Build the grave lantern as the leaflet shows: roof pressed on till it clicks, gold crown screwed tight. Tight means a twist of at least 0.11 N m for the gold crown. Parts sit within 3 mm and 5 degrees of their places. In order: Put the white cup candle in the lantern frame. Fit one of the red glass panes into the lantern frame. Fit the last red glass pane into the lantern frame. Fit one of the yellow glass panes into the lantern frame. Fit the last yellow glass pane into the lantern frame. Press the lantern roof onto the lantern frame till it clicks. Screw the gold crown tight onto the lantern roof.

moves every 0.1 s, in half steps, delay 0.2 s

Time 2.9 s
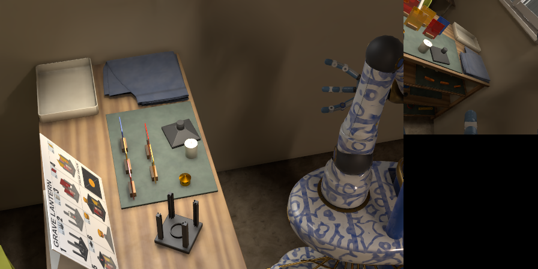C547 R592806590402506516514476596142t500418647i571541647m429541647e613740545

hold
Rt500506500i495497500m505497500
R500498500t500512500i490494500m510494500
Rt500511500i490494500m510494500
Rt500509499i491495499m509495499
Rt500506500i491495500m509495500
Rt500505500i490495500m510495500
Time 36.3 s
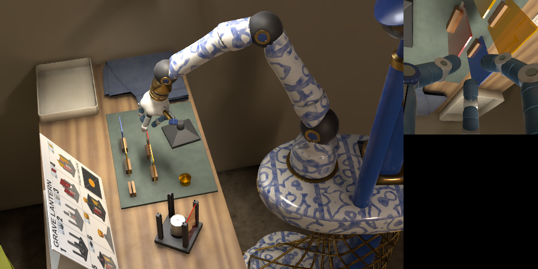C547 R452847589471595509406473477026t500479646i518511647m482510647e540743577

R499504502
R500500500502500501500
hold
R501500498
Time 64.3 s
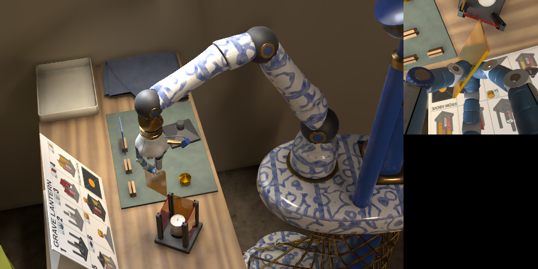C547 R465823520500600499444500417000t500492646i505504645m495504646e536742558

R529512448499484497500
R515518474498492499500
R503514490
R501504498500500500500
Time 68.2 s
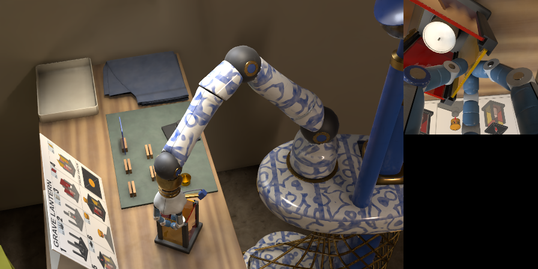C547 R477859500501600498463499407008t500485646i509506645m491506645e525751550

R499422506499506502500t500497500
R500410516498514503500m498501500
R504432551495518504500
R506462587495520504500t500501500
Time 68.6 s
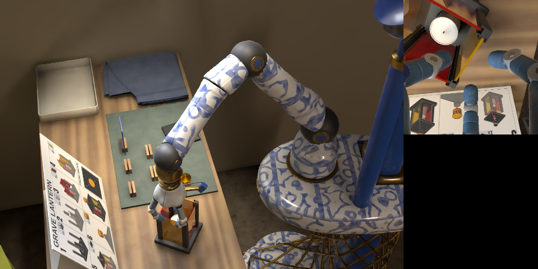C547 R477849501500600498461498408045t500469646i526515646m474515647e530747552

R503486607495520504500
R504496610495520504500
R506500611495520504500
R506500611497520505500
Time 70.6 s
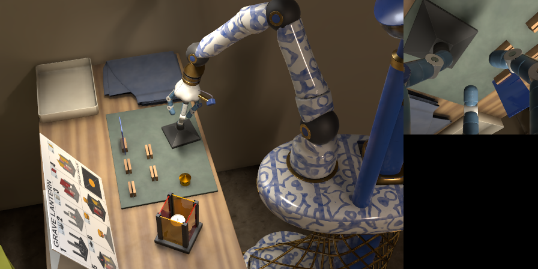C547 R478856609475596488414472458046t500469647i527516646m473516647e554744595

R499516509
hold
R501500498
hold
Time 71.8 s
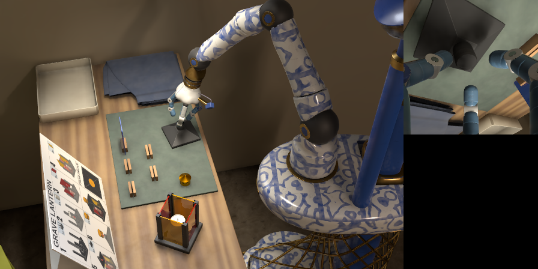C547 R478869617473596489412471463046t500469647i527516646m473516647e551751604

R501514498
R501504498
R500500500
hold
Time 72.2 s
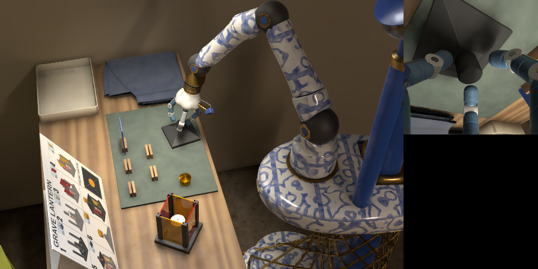C547 R477874617473596489412471463046t500469647i527516646m473516647e549754606

Rt500503500i498499500m503498500
Rt500505500i496498500m505497500
hold
Rt500505500i496498500m505497500
Rt500505500i496498500m505497500
Rt500505500i496498500m505497500
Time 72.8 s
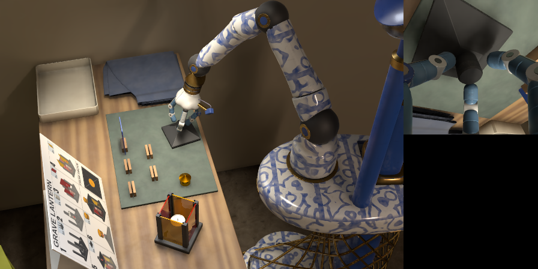C547 R477874617473596489412471463038t500473647i524514646m477514647e548754606

Rt500505500i496497500m505497500
Rt500499500i496497500m505497500
Rt500499500i496497500m501499499
Ri496498500
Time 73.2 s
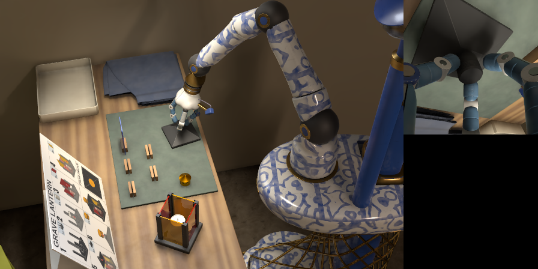C547 R477874617473596489412471463029t500478647i520512646m481511647e549754606

Ri496498500
Rt500506498i494497497m509495497
R500496500t500510496i489494494m514492494
R499478497t500512495i487493492m516491492
R500458488500502500500
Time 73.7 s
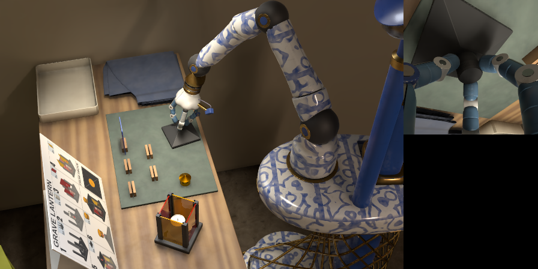C547 R477874617473596489412471463024t500478647i516509647m483510647e548754606

R503448460501508498500i488494494
R503446429499516497500i487494493m515491492
R502448412499520497500t500513494i485493492m517490491
R502450408499520497500t500515494i484492491m519489490
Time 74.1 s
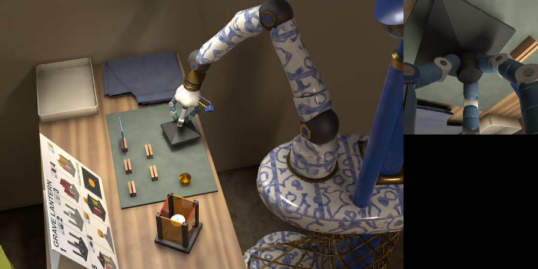C547 R478865611473596490410471466023t500478646i516508646m484509646e550749600

R500452407498520499500t500515493i483492490m519489489
R501452405500520500500
R503452406499522497500m519488489
R503452406499520497500
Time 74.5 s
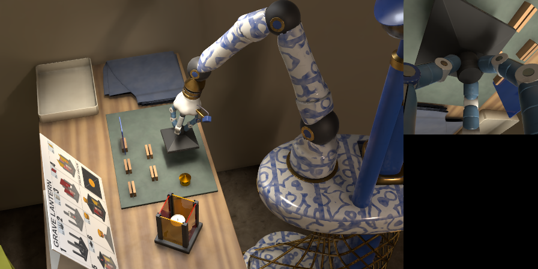C547 R478855591473596494406473481022t500479646i516508646m484510646e552739583

R500452407499520497500
R500452407498520499500
R501456405498522499500
R501462402499522497500
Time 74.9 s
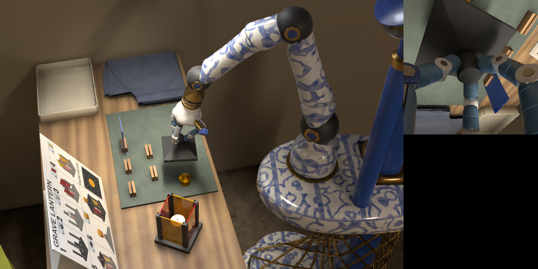C547 R479844570474597499403474495022t500479646i515508645m484509646e558732567

R500470400499520497500
R500476400498520499500
R501486398498522499500
R500494395498522499500
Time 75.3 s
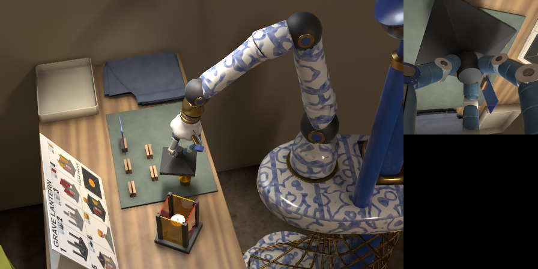C547 R480837549476597503404476511022t500479646i515508645m484509646e562730558

R499498394498520499500i483493491
R499498397498520499500
R501500405498518499500
R502502419498516499500
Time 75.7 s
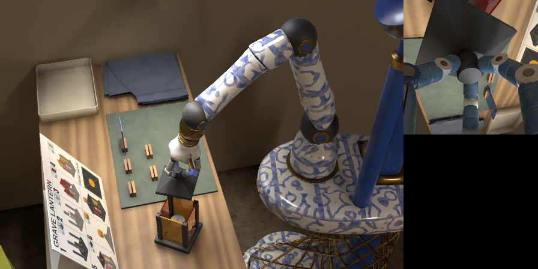C547 R480836527478597507406477526022t500479646i515508645m484509646e559731552

R501512447498510499500
R499518474498504499500
R499512490500502500500
R501504498
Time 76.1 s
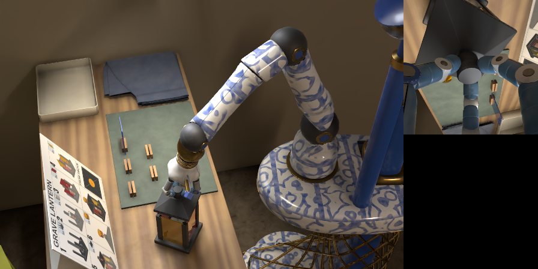C547 R481837512480598509409478535022t500479646i515508645m484509646e552734547

R502500501i484493492m520488488
hold
hold
hold
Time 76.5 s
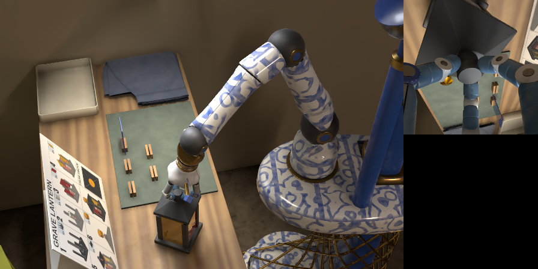C547 R481839511480598509409478536022t500479646i515508646m484509646e551735546

R497506501501504498500
R496516500502506497500
R496518500502506497500
R497516501
R500514500
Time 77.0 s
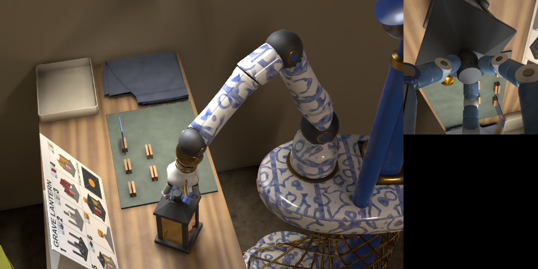C547 R480841511482598510410479538022t500479646i515508646m484509646e549735545

R500514500
R500512500
R502510501
R500508500
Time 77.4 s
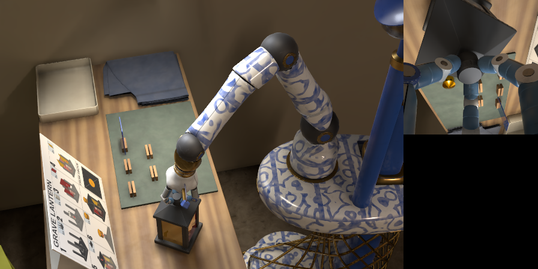C547 R480844511483598511410480539022t500479646i515508646m484509646e546737544

R500508500
hold
Rm520486488
R500506500
R500504500
R500500500
R500496500
R500494500
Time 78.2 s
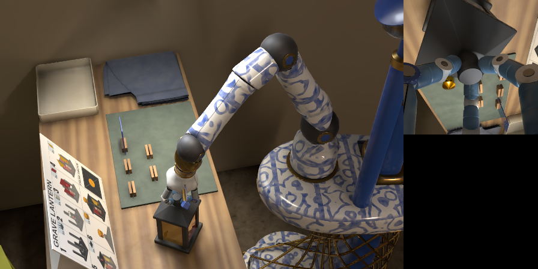C547 R480845511483598511410480539022t500480646i515509646m484510646e546737544

R500494500
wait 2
Rt500508497i492496497m511493495
R500494500t500501500i499500500m501500500
R500492500t500499500i501501500m499500500
R500488500t500499499i501501499m499501499
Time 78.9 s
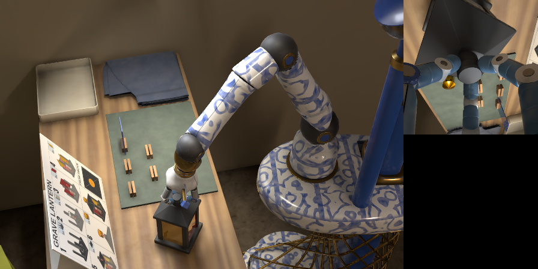C547 R480844511483598511410480539022t500479646i516508646m484509647e546737544

R500472500t500498499i502501499m499501499
R502456501500498500500t500498499m498501499
R501444503503488499500t500491500i509505501m491505500
R500442507507474500500t500488501i512507501m488507500
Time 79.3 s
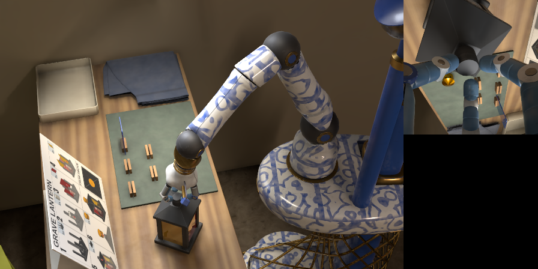C547 R480840511482598511410480538027t500476646i517510646m482511646e548736545

R502458520510468499500t500491501i511507501
R503480534510466499500
R503494546508464498500
R502498550508464498500
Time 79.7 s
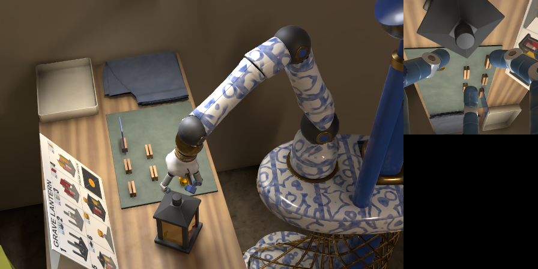C547 R480830514480597512404478519051t500465647i528516647m471517646e554733547

R504504551510466499500
R505508550510466499500
R503512546507464500500
R504518544507464500500
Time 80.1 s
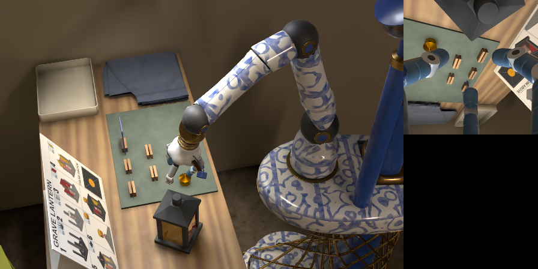C547 R481830525477597512403478492054t500465647i530517647m470518646e559731550

R503522542510466499500
R502526539510466499500
R503532537507464500500
R504536535507464500500
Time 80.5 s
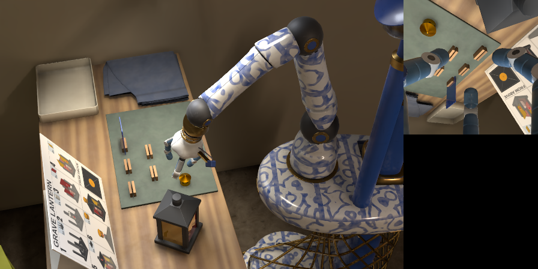C547 R481834534474596511408480465054t500465647i530517647m470518646e562730552

R504538533507466500500
R502538532510466499500
R503538534510464499500e483506520
R503540534507464500500e482506522
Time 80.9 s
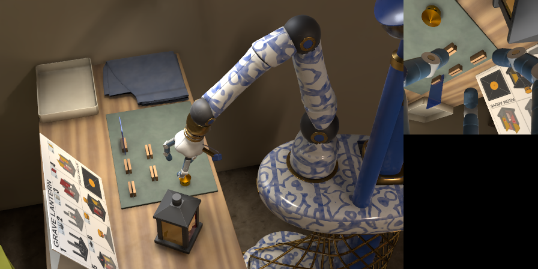C547 R481842542472595509421482441054t500465647i530517647m470518646e561730554

R503540534507464500500
R502540532507464500500
R504540533507466500500
R503540534507466500500
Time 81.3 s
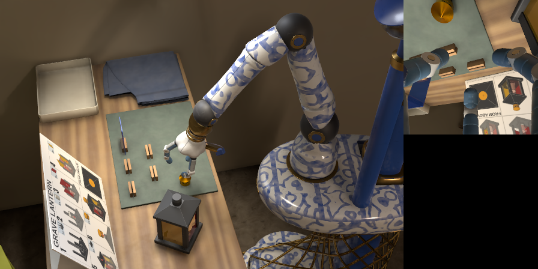C547 R482850548470595507437486423054t500465647i530517647m470518646e557732558

R504538533509464501500
R502538532509466501500
R504538528507468500500
R503534525505472499500
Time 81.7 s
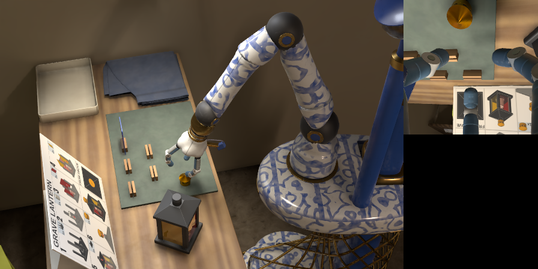C547 R482860556468595504463491408054t500465647i530517647m470518646e551734563

R501532517504482500500
R499528509502490501500
R501516503
hold
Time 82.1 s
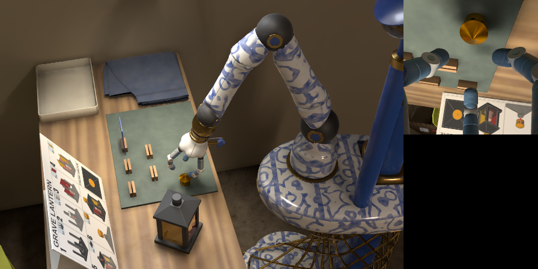C547 R482867561467595502480495402054t500465647i530517647m470518646e545737565

hold
hold
R499508502502500492500
R498514503500500484500
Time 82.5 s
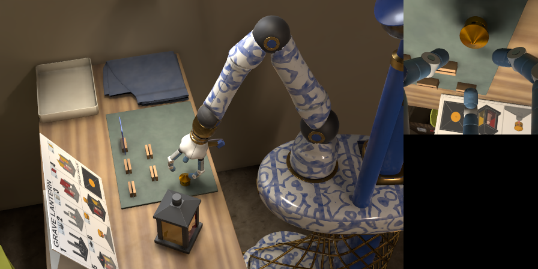C547 R482869561467595502481495402054t500465647i530517647m470518646e544738565

R496520507498502476500
R499524506499502471500
R498526503500500469500e460544558
R499528502499500471500e459546548
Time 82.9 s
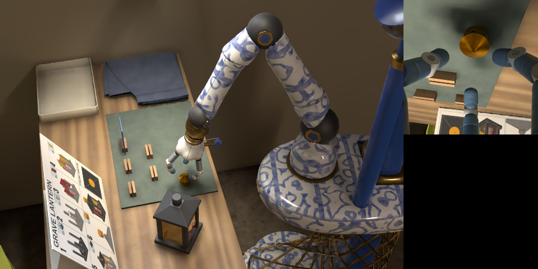C547 R482872562481598502479498402054t500465647i530517647m470518646e540742573

R500534504498500480500e463540527
R500538500497500489500
R500536500500500496500
R500528500
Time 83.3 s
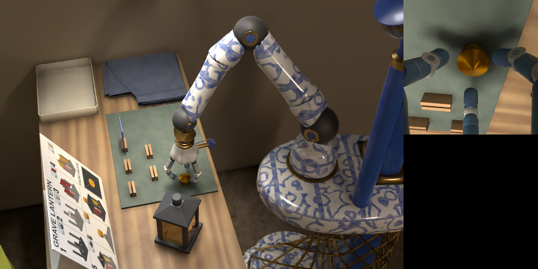C547 R483879562499600500480500402054t500465647i530517647m470518646e532751582

R500516500500500500500
hold
hold
hold
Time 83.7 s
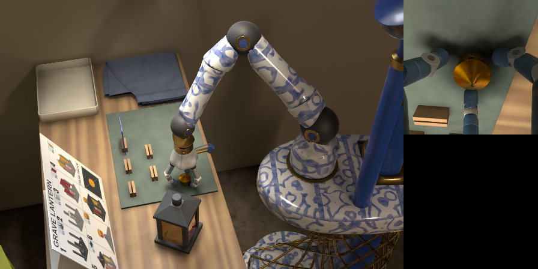C547 R483884562500600500480500402054t500465647i530517647m470518646e527755582

Rt500506500i495497500m504497500
hold
Rt500506500
Rt500506500i495497500m504498500
Rt500506500i495497500m504498500
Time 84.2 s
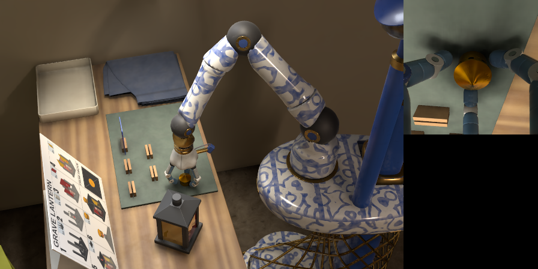C547 R483884562500600500480500402045t500470647i526515647m473516646e527755582

Rt500506500m504498500
Rt500506500i495497500m504498500
Rt500506500i495497500m504498500
Rt500500499i499500499m504498500
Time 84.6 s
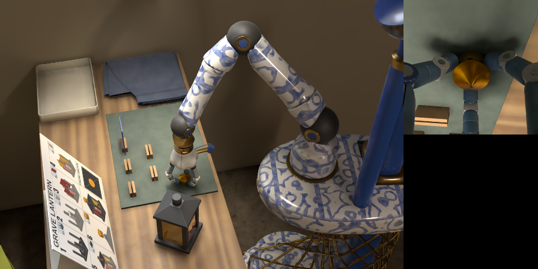C547 R483884562500600500480500402034t500477647i522513647m477513646e527755582

Rt500503498i496498498m502498499
R501488498t500507497i492495496m507496497
R501466498500496500500t500508497i491494496m507496496
R499448490500488500500m508496497
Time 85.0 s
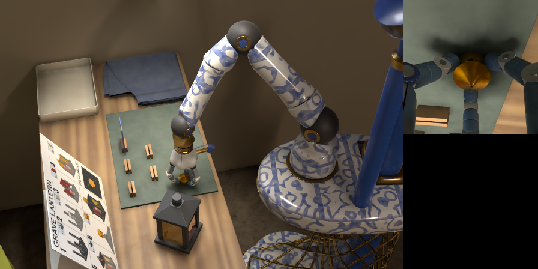C547 R483884562500600500480500402032t500477647i521513647m478513647e527755582

R499444478500476500500
R499448471501466498500t500507497i490494496m509495496
R499452471501462498500t500508497i489493495m510494496
R498454468500462500500t500509497i488492495m511494495
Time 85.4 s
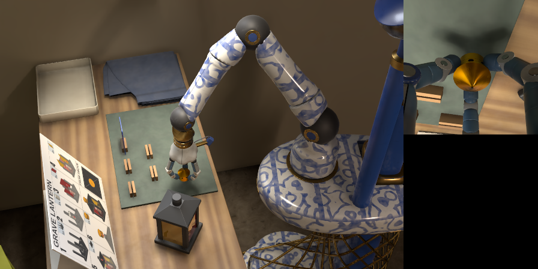C547 R483873559500600500492500400030t500479646i520512647m479513646e533750582

R498452468500462500500
R498454468499462497500t500508497i490494496m509495496
R498454468499462497500t500509497i489493495m510494496
R498454468500462500500m511494496
